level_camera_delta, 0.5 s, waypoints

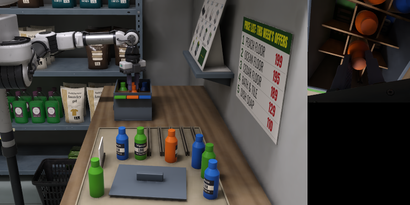R -90 453 1444, 1 100 0, 85 -1 53, 23. Base. Camera 587, 0 34 94, 100 -1 0

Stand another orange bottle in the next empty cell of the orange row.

R500518500500500500511 B500500500
